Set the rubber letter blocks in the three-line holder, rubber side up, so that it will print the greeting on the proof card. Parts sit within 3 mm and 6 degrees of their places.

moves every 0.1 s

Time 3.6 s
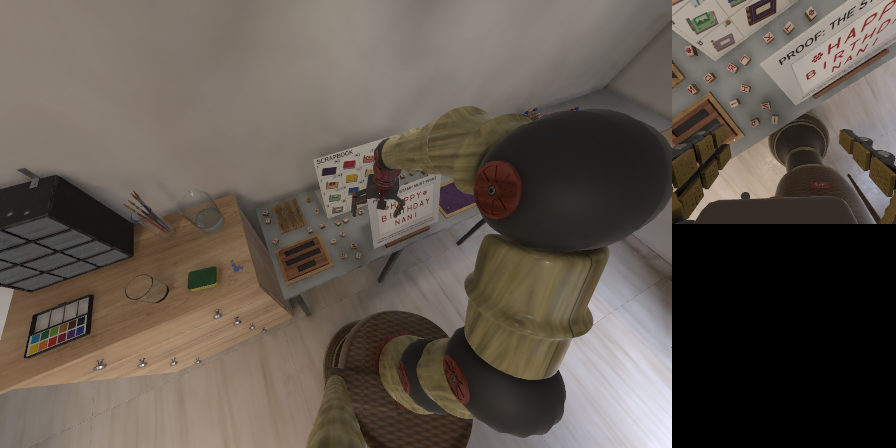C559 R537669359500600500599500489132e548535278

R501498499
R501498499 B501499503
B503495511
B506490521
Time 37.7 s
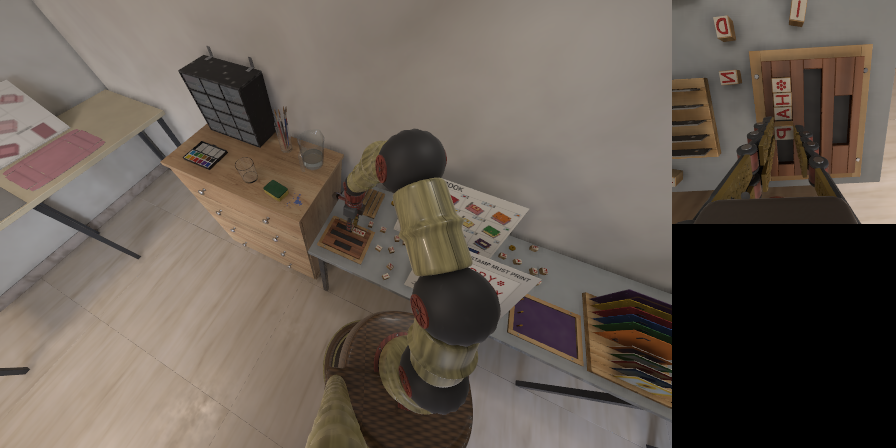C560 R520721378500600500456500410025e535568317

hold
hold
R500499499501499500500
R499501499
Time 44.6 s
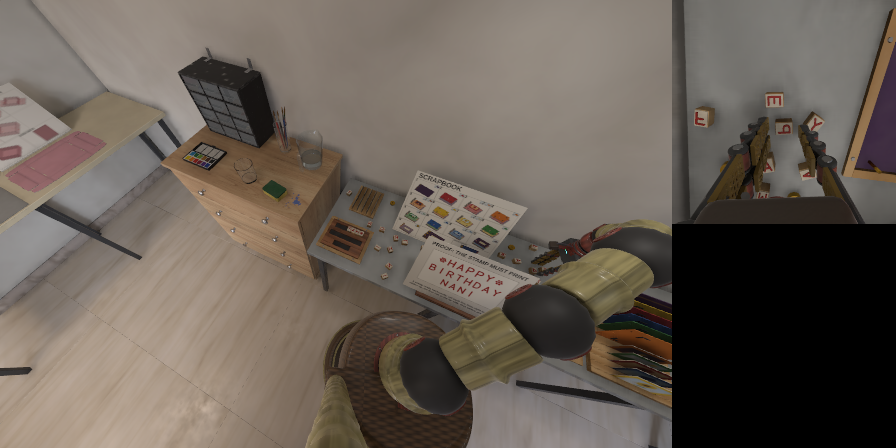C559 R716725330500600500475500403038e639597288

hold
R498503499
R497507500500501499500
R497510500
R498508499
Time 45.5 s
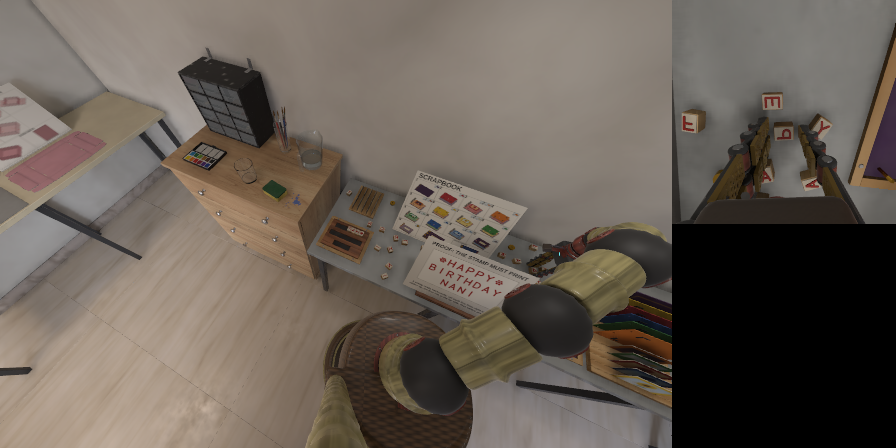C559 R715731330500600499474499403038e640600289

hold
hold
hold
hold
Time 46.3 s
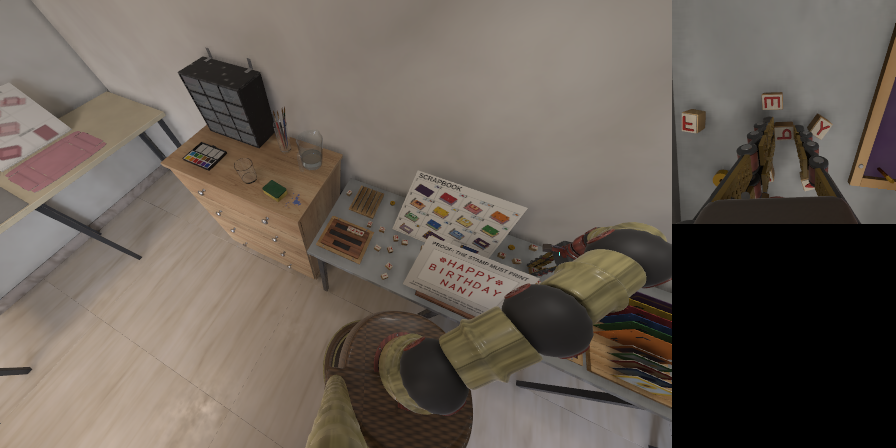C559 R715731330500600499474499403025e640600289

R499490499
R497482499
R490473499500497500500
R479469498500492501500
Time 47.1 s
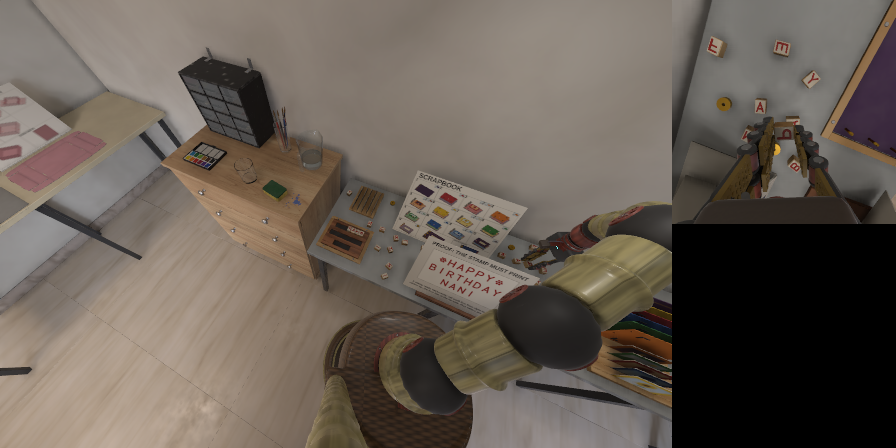C559 R694711331500600500505500400025e627577287

R442485509499475501500
R442489511499475501500
R442492512500475501500
R441494513500475501500
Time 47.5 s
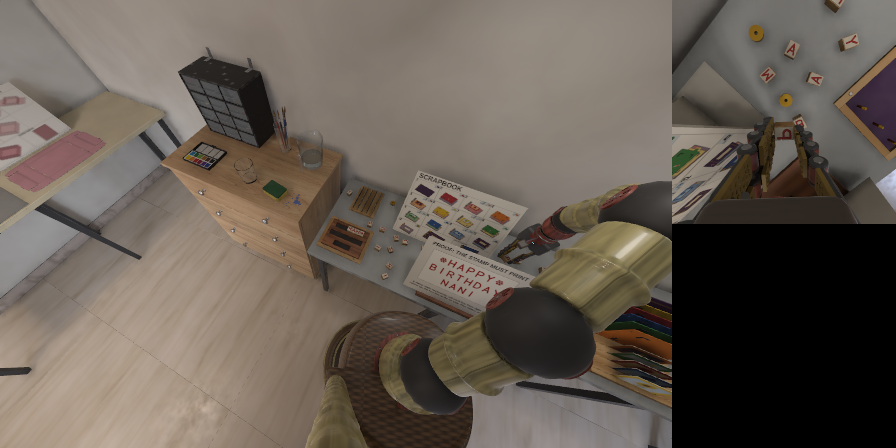C559 R674707335501600500536499407025e613566288

R441495513500475501500
R441497514500476502500
R442497514500476502500
R442498515500476501500
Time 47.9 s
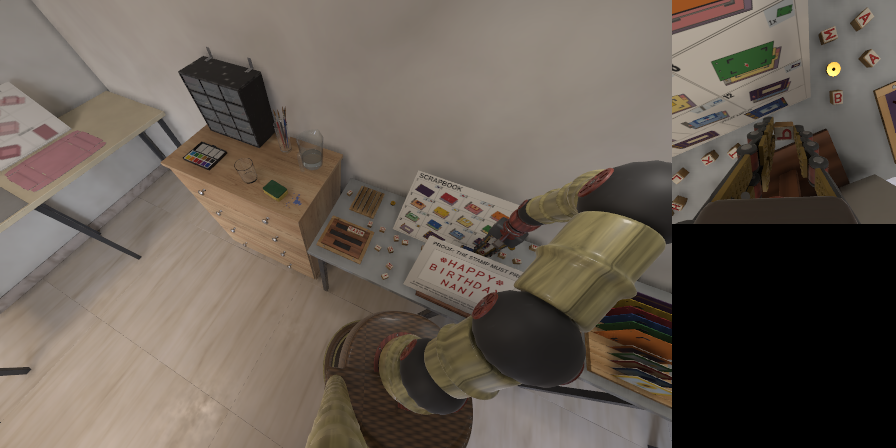C559 R647706341500600499570499428025e601559291

R442498516500476501500
R441499516499476501500
R442499516499477502500
R442499517499477502500
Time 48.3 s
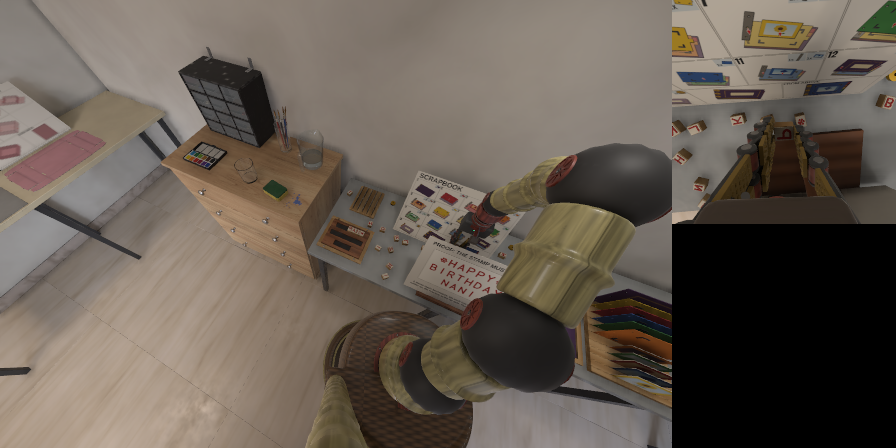C559 R623707348500600498590499456025e589556294

R442499518500478502500
R441499517499478501500
R441499517499478501500
R441499518499477501500
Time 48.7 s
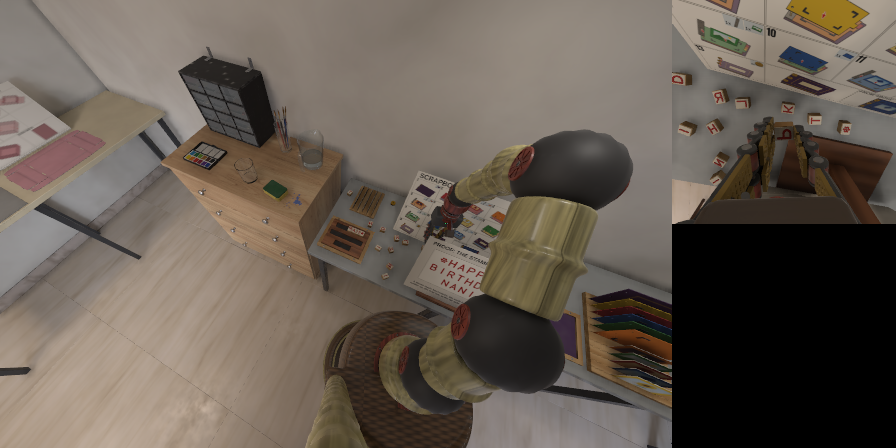C559 R598707355501600496599499488025e577554298

R441500518500477502500
R442500518500478502500
R443500518499478501500
R443500518499477501500
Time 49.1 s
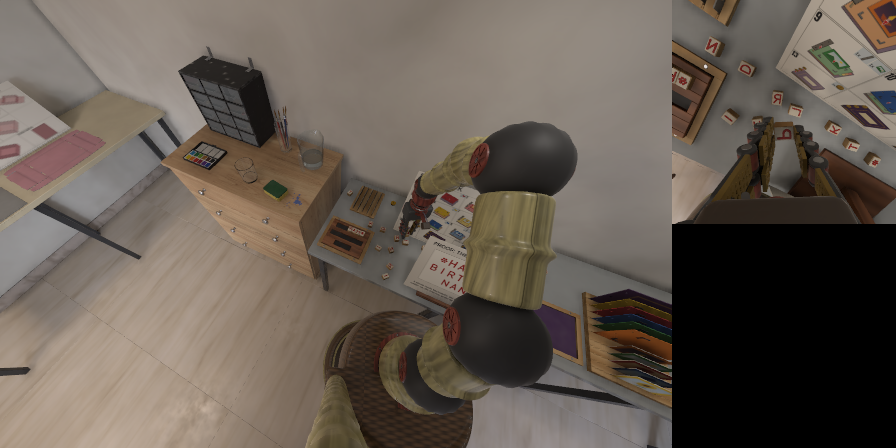C559 R574707363502600495598499521025e564555303

R442500518500477501500
R443500517501476502500
R443500517501476502500
R444501517501475502500
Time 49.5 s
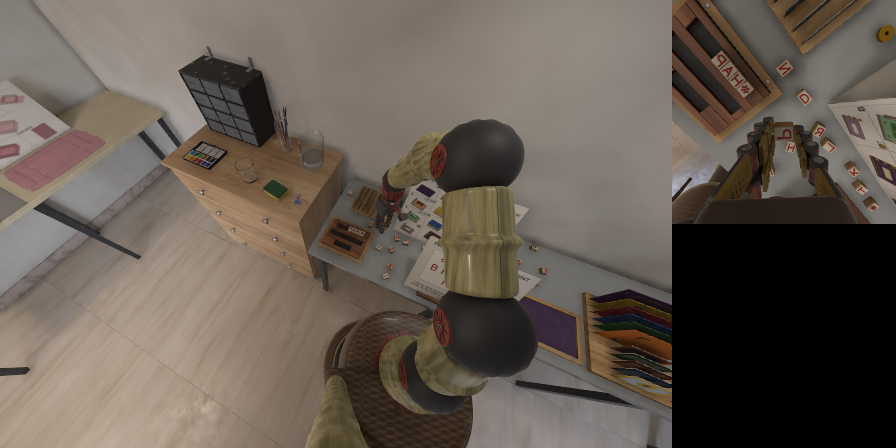C560 R550708370503600496585500553025e552556307

R444502517501475502500
R445503516501475502500
R445506516502475503500
R447511514502476503500
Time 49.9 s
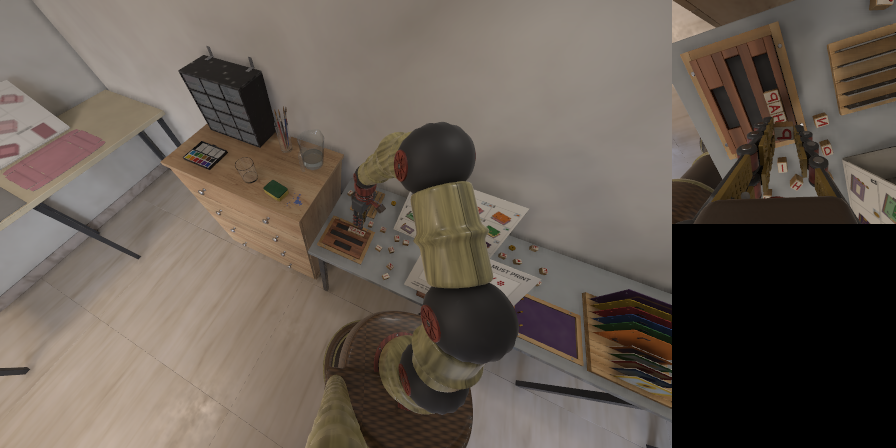C560 R527710377503600498560500580025e540560310

R456517512502480503500
R467522510501485503500
R482522506501492503500
R494518502501497502500
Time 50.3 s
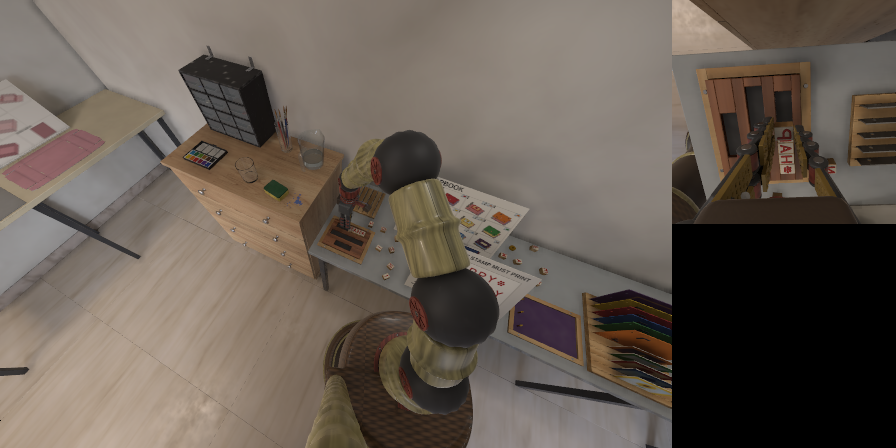C560 R515719380500600499544501590025e533568316

R500509500
hold
R500498499
hold
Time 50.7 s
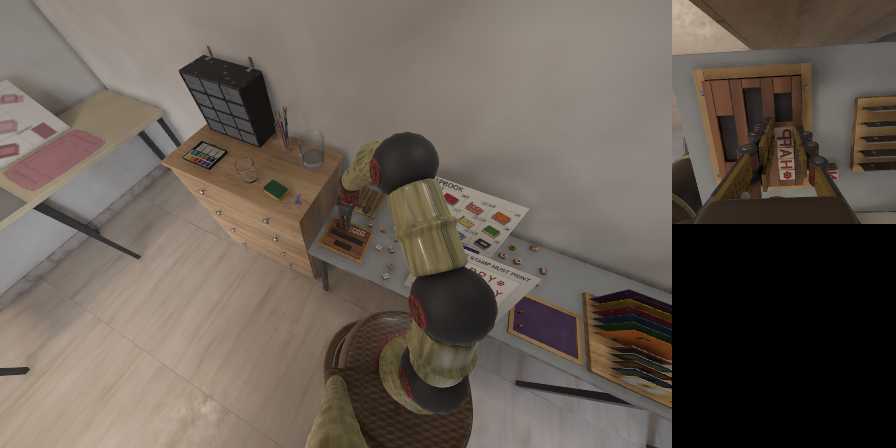C560 R515721380500600500544500590025e533569317

hold
hold
R502498499
R503498498
hold
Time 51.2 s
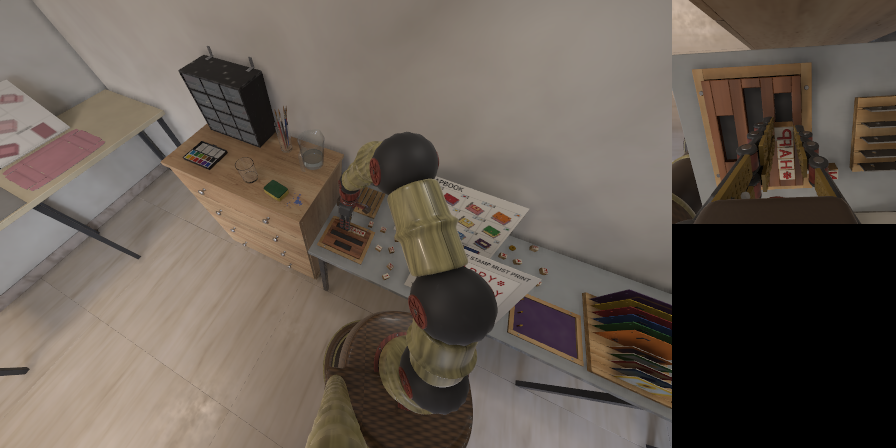C560 R515721380500600500544501590025e533569317

hold
hold
hold
R501499499501499500500
R501501499
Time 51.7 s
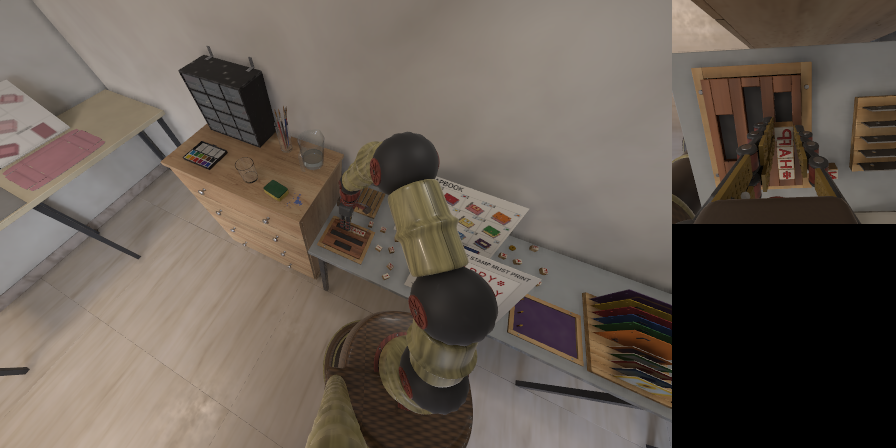C560 R515721380500600500543500590025e533569317

R501503499
R501504499
R501504499
R501504499
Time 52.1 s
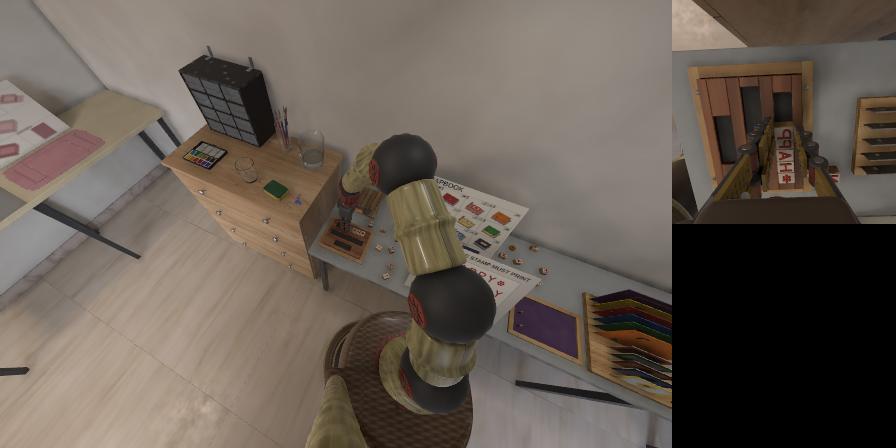C560 R516724380500600500543500590025e533571318

R501504499
R501504499
R501504498
R501504498
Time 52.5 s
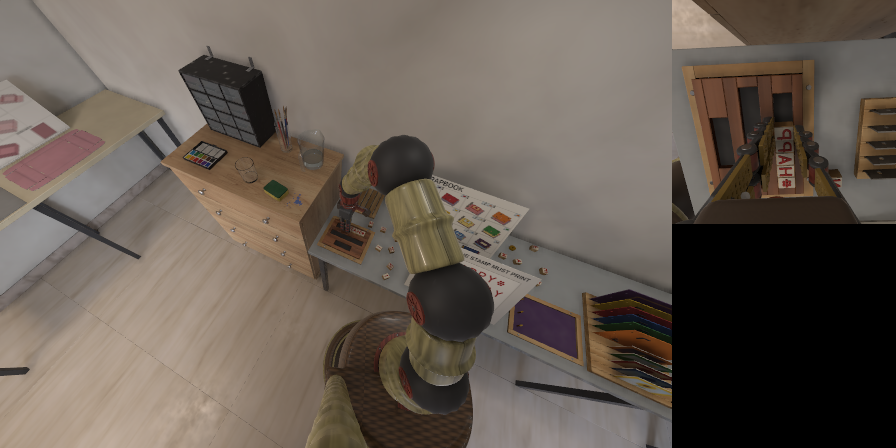C560 R516726380500600500543500590025e532572319

R502503498
R502502499
R501501499
hold
hold
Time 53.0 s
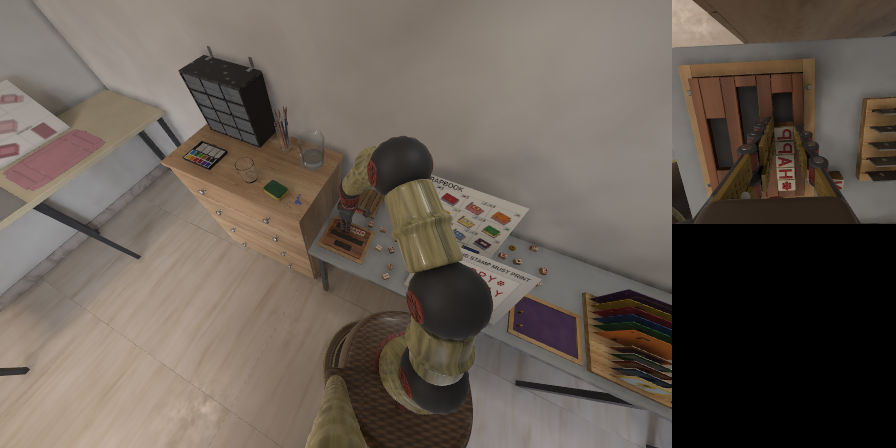C560 R516727380500600500543500590025e532573320

R501500499500500500510
R501500499500500500506
hold
hold
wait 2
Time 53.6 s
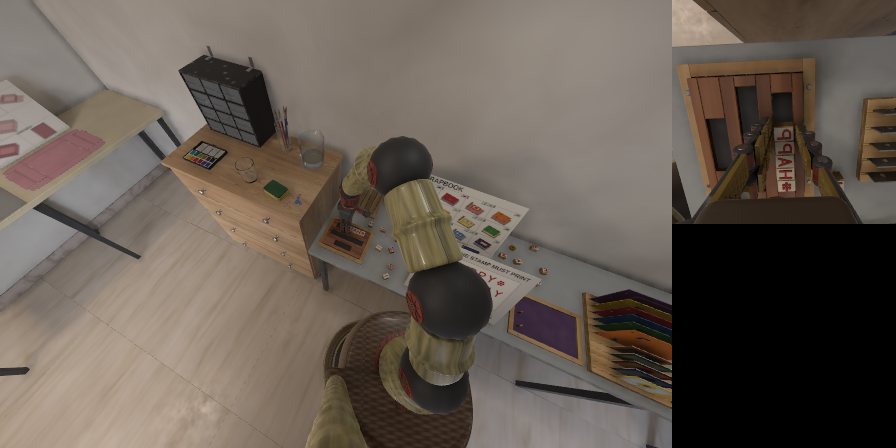C560 R516728380500600500543500590031e532574320

R501495498
R501488498
R501481502500500500507
R502478511500501500500
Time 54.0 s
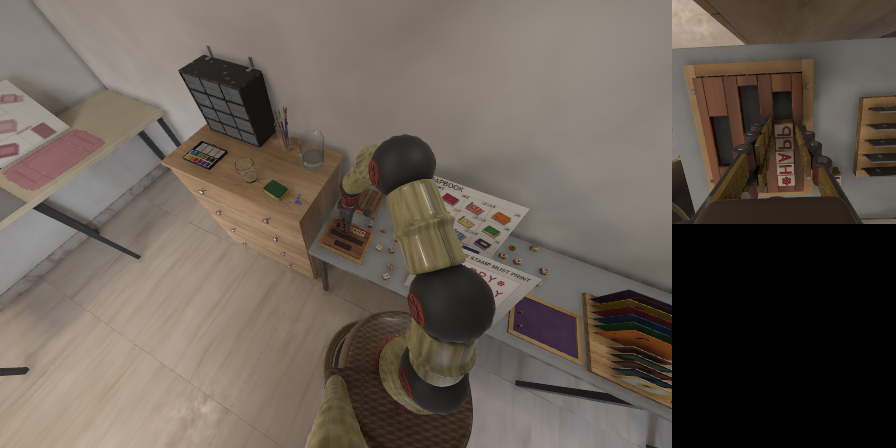C560 R516725380500600501543500590031e533571318

R503480523499503500500
R505484541499505500500
R507489556500507500500
R508494564500509500500
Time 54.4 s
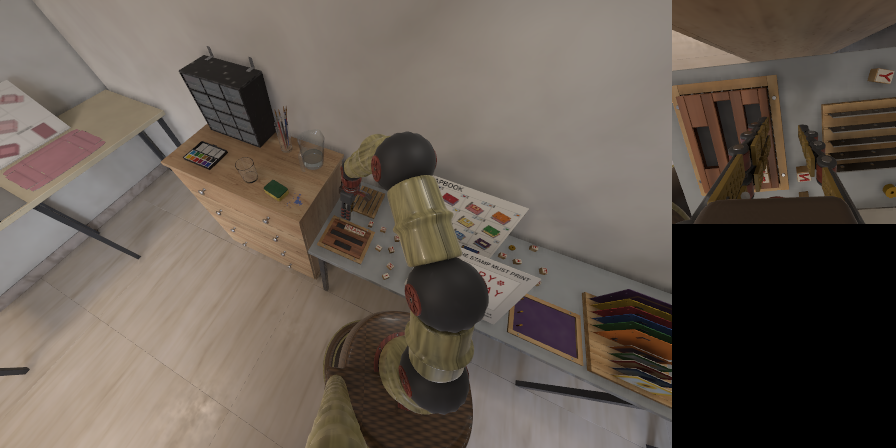C559 R517718393500600500548500588038e535575324

R507496565500509500500
R507497565501509500500
R507500561502508500500
R507507550502507500500
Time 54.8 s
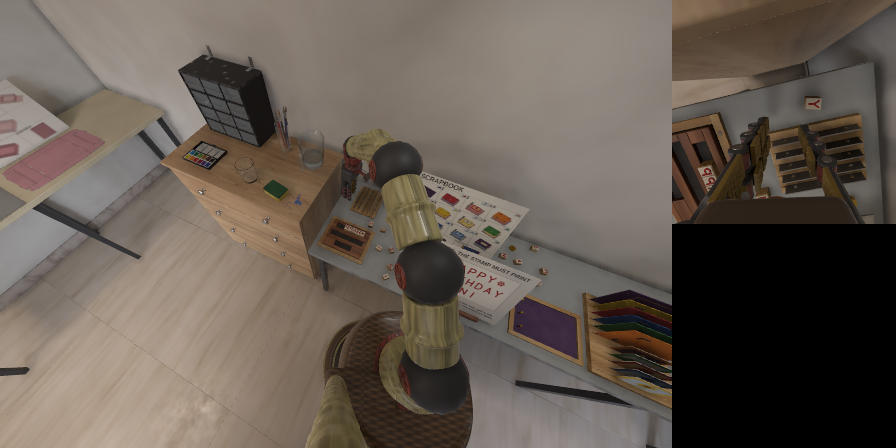C560 R520717423500600499560501580038e536591336

R505512536501505500500
R503515519
R501513507502501500500
hold
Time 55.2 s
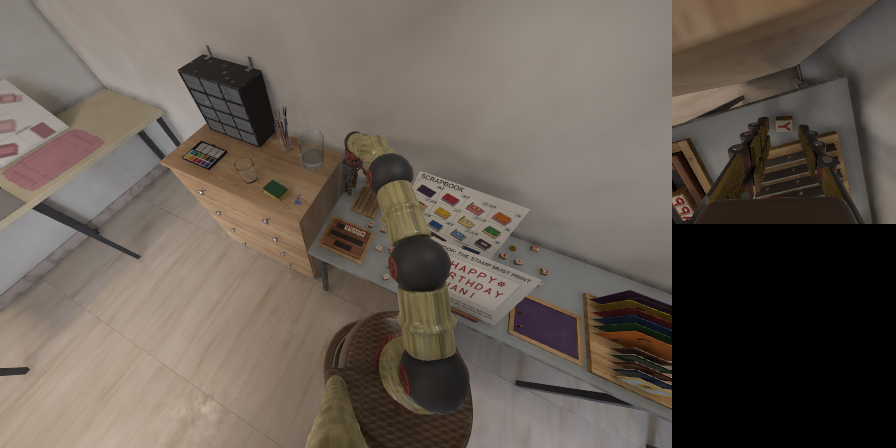C560 R521724433500600498564501577038e537604342

R500499498
hold
hold
R501504499
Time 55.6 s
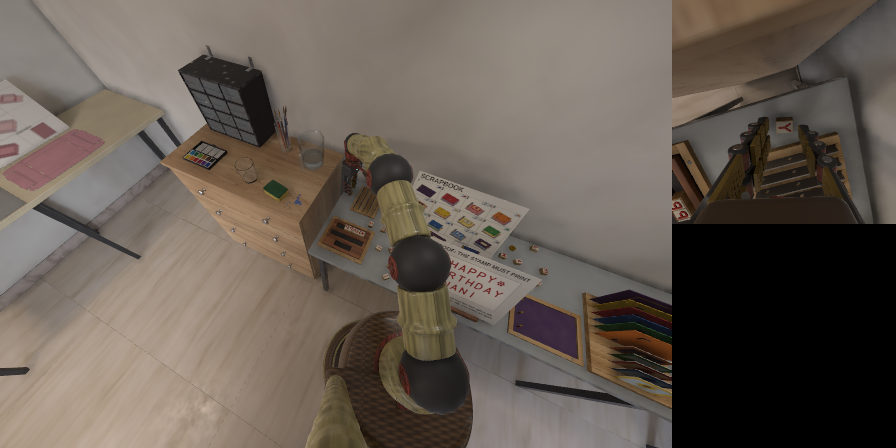C560 R521724434500600500564500577038e537604342

R502508499
R502510498
R501509499
R501508498
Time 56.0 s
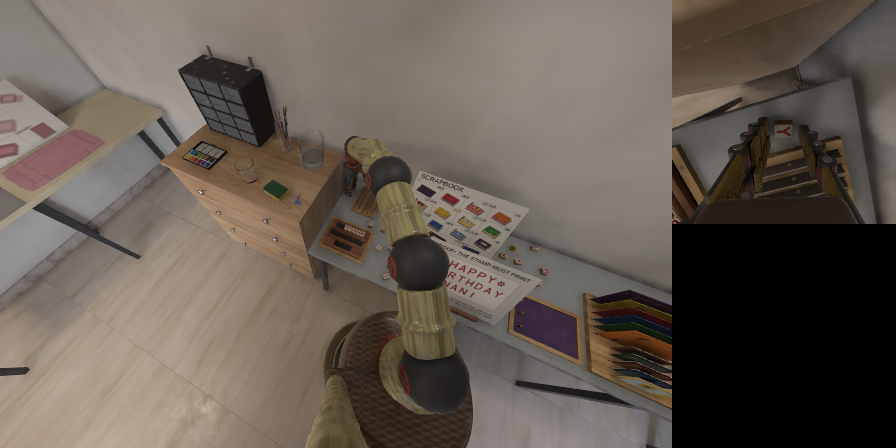C560 R521728434500600500564500577038e537607343

R501505498501500500482
R501501499
hold
hold
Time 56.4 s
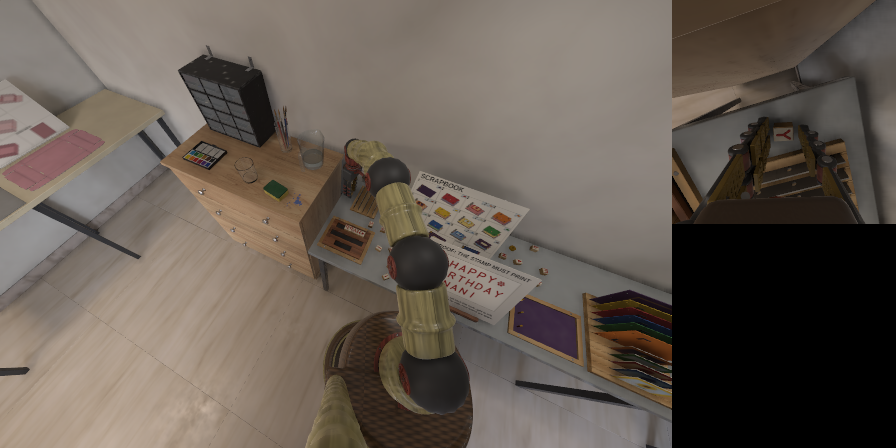C560 R521730434500600500564500577037e537608343

hold
hold
hold
hold
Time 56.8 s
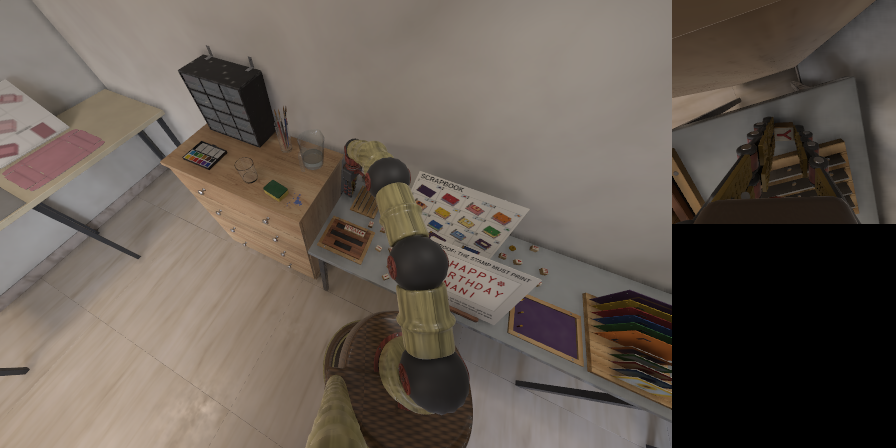C560 R521730434500600500564500577025e537608343

R501496498
R501490498
R500483497
R498477488500499500500
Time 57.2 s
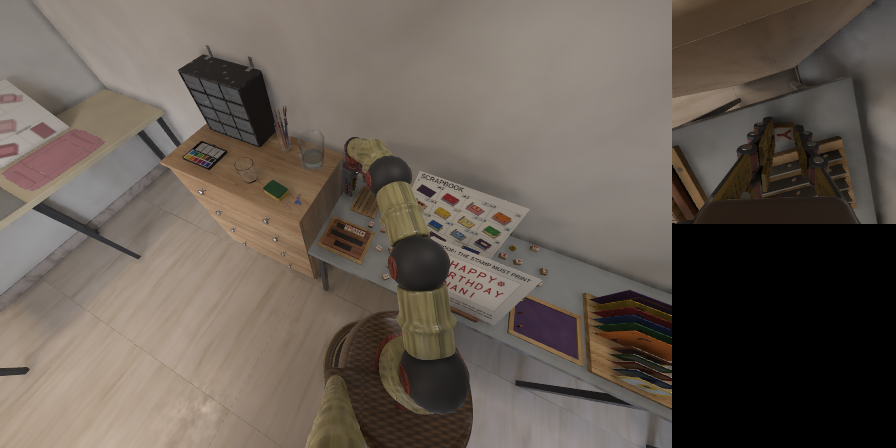C560 R521727433500600501564500577025e537605342

R496476476499497500500
R493477460499495500500
R490481446499493500500
R488485437500492500500
